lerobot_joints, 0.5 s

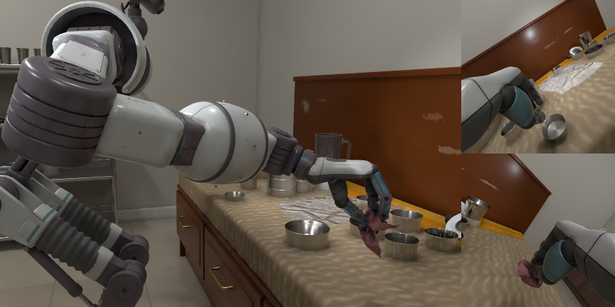R joints 40 78 -26 126 -3 -60 89, 689 -473 756, 47 -18 -86, 81 -31 51, 0, tips 19 39 152, 29 57 153, 6 58 153. L joints -10 40 20 140 19 -32 25, 494 371 685, 47 -4 -88, -88 8 -47, 14, tips 21 -40 153, 29 -75 154, 6 -75 154. Torso joints 288. Base. Camera 278 -1213 1012, 14 98 -16, 99 -14 1
{"right_j1.pos": 39.7, "right_j2.pos": 78.1, "right_j3.pos": -26.3, "right_j4.pos": 125.9, "right_j5.pos": -2.8, "right_j6.pos": -60.4, "right_j7.pos": 89.3, "right_grip.pos": 0, "right_thumb_x.pos": 18.8, "right_thumb_y.pos": 39.4, "right_thumb_z.pos": 152.2, "right_index_x.pos": 29.4, "right_index_y.pos": 57.3, "right_index_z.pos": 153.1, "right_middle_x.pos": 6.1, "right_middle_y.pos": 58.3, "right_middle_z.pos": 153.2, "left_j1.pos": -9.8, "left_j2.pos": 39.6, "left_j3.pos": 20.5, "left_j4.pos": 139.9, "left_j5.pos": 19.2, "left_j6.pos": -32.4, "left_j7.pos": 25.3, "left_grip.pos": 12, "left_thumb_x.pos": 21.3, "left_thumb_y.pos": -40.4, "left_thumb_z.pos": 153.4, "left_index_x.pos": 29.4, "left_index_y.pos": -75.3, "left_index_z.pos": 154.2, "left_middle_x.pos": 6.3, "left_middle_y.pos": -75.0, "left_middle_z.pos": 154.4, "t1.pos": 287.7, "forward.pos": 0.0, "left.pos": 0.0, "turn_left.pos": 0.0}

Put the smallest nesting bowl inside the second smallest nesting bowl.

{"right_j1.pos": 39.6, "right_j2.pos": 78.2, "right_j3.pos": -26.3, "right_j4.pos": 125.9, "right_j5.pos": -2.9, "right_j6.pos": -60.4, "right_j7.pos": 89.4, "right_grip.pos": 0, "right_thumb_x.pos": 24.5, "right_thumb_y.pos": 64.6, "right_thumb_z.pos": 143.5, "right_index_x.pos": 28.5, "right_index_y.pos": 42.3, "right_index_z.pos": 146.2, "right_middle_x.pos": 6.8, "right_middle_y.pos": 51.6, "right_middle_z.pos": 149.4, "left_j1.pos": -7.2, "left_j2.pos": 41.3, "left_j3.pos": 14.9, "left_j4.pos": 134.4, "left_j5.pos": 19.1, "left_j6.pos": -35.2, "left_j7.pos": 24.5, "left_grip.pos": 12, "left_thumb_x.pos": 21.4, "left_thumb_y.pos": -40.4, "left_thumb_z.pos": 153.5, "left_index_x.pos": 29.4, "left_index_y.pos": -75.4, "left_index_z.pos": 154.1, "left_middle_x.pos": 6.3, "left_middle_y.pos": -75.1, "left_middle_z.pos": 154.4, "t1.pos": 287.7, "forward.pos": 0.0, "left.pos": 0.1, "turn_left.pos": 0.0}
